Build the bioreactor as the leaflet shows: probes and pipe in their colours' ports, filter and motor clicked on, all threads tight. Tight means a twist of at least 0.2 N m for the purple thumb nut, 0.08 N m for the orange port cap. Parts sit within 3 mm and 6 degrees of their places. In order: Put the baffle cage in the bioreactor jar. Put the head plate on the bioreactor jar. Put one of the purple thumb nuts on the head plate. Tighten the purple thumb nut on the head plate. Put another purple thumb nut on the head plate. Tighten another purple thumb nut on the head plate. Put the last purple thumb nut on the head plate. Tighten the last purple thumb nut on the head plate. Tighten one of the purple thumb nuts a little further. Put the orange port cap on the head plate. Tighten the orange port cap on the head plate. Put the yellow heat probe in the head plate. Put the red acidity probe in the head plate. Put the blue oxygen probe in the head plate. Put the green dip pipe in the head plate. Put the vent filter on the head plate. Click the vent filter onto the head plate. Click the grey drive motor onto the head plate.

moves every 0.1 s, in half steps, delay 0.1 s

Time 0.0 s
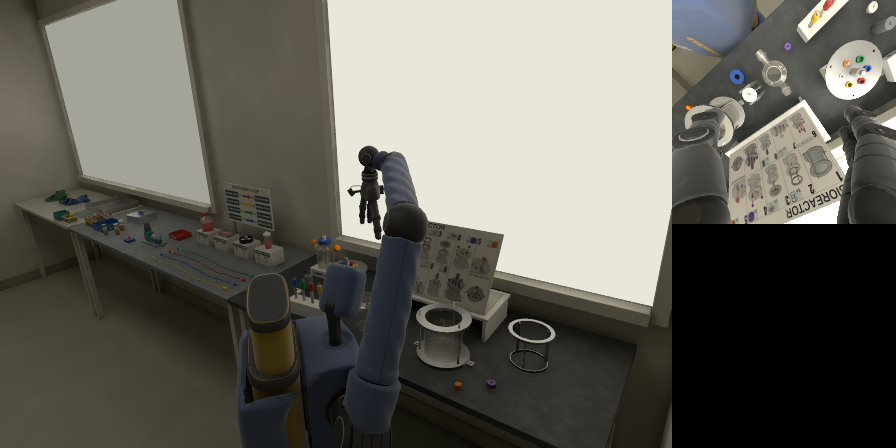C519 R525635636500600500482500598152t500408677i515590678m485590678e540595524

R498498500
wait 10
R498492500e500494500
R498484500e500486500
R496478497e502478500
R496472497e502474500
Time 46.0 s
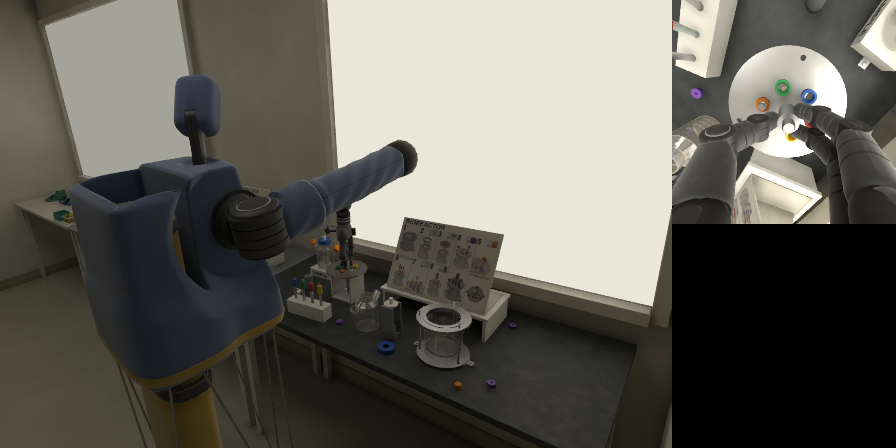C519 R499691688500600500522500597014t500483675i515521677m485520677e546564599

R496466501m500478491
R498436502
R498406502t500530483i500474489m500474488e498444490
R496378499t500534480i500471487m500471486e494432489
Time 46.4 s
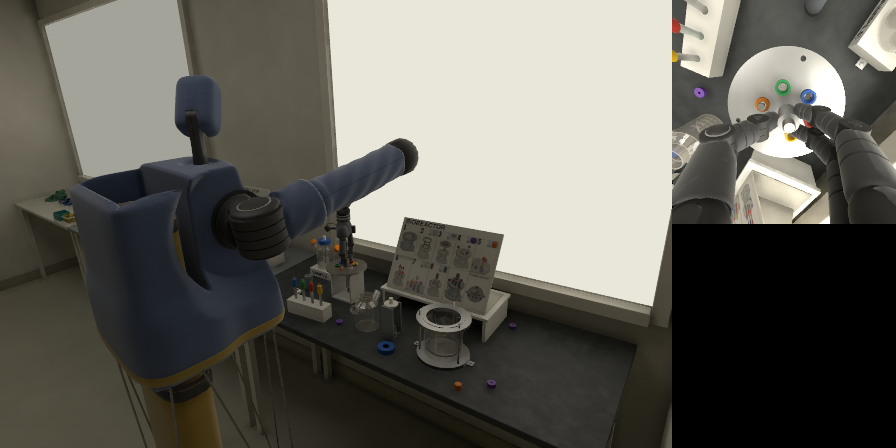C519 R499686688500600500522500597015t500483675i515521677m485520678e546561598

R494372499t500535479i500470486m500470486e492432489
R504380488500492500500e499432478
R523398469500476500500e512432459
R541422443500460500500e519420440
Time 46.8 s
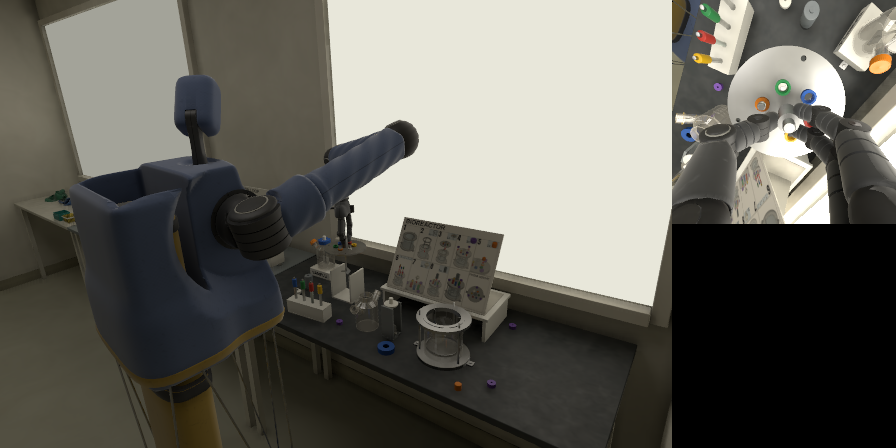C519 R499663687500600501520499598014t500484675i515521677m485520677e546546593

R552444423500450500500e523416427
R560456412500446500500e531430418
R562464410500446500500e538452413
R562470410498446500500e538464413
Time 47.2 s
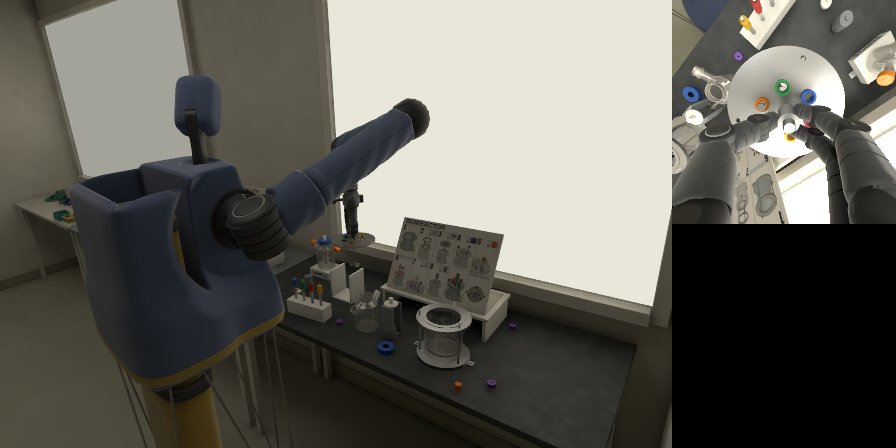C519 R510651673500600501486499599014t500484675i515521677m485520677e552530577

R560474410498446500500e536468412
R560474410498446502500e538476409
R560474410498446502500e541490405
R560476410500446500500e534492406
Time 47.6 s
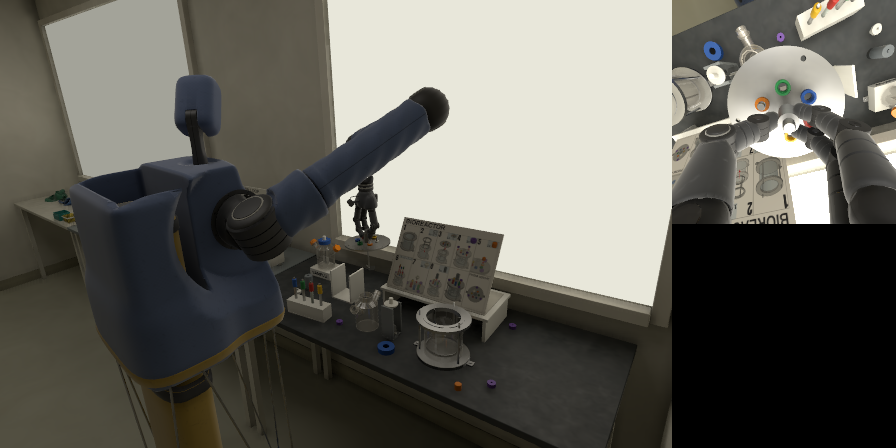C519 R524648653500600501448499585014t500484675i515521677m485520677e561523557

R562478410500446500500e526486407
R562478408498446500500e523482404
R558480412498446500500e518486408
R558482414500446500500e514488407
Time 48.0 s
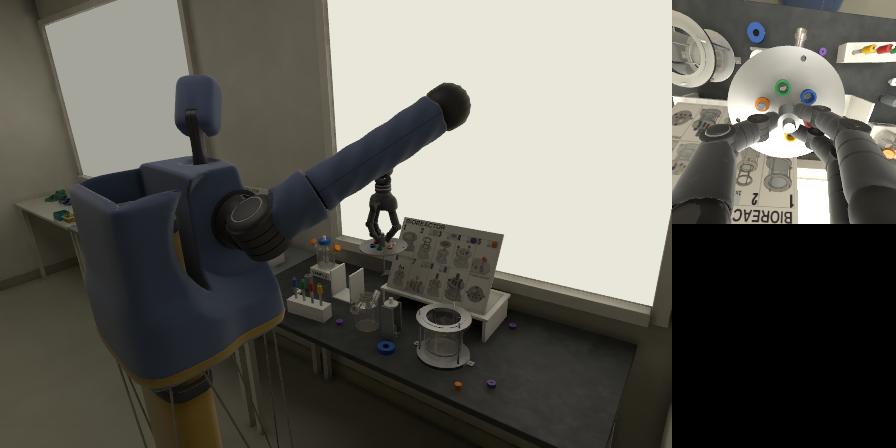C519 R540645631499600500416499553014t500484675i515521677m485520677e569519530

R560484412500446500500e512492405
R560484410500448500500e508494406
R560486410498446500500e506496406
R560486410498446498500e504498408
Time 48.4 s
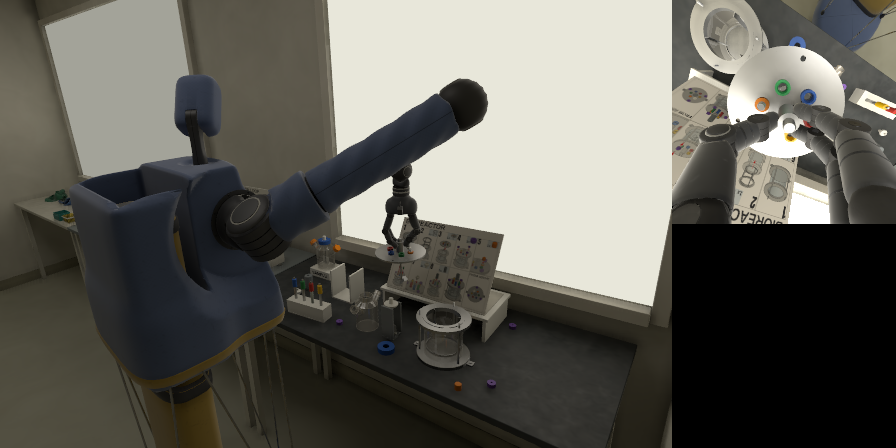C519 R553644612499600500401499516014t500484675i515521677m485520677e571518509

R560488410500446498500e502504407
R560490412500446500500e508522404
R560496410498446500500e508530408
R560502412498446500500e503526413
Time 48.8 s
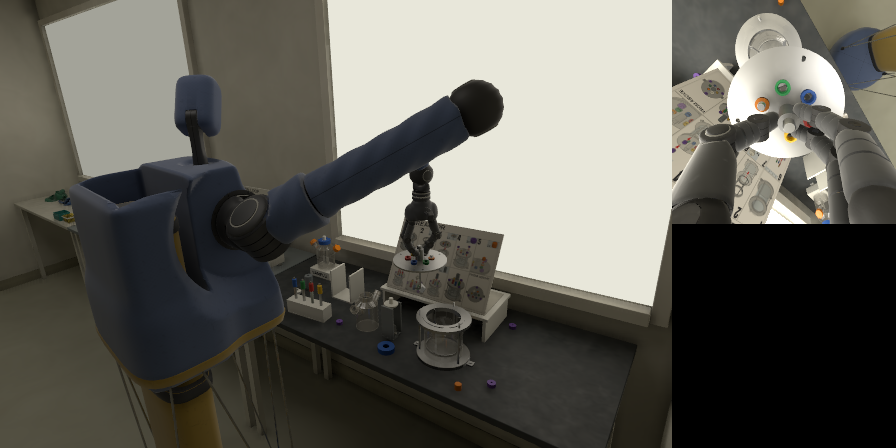C519 R566644595500600500402500480014t500484675i515521677m485520677e572520492

R558512414500446500500e500530417
R542532434500458500500e512556435
R522560465498474498500
R505578491498488498500t500534480m500469485
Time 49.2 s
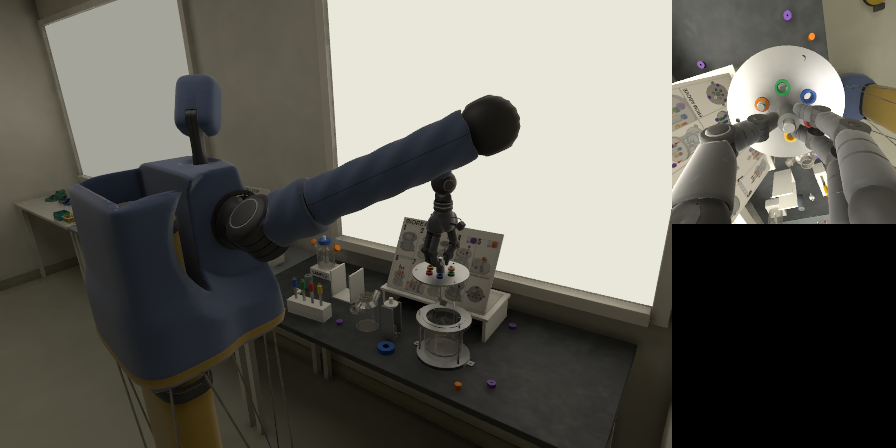C519 R578649577499600500416500446014t500484675i515521677m485520678e574528474

R497580504
R496574501
R494560499e520562503
R494546497e518564501
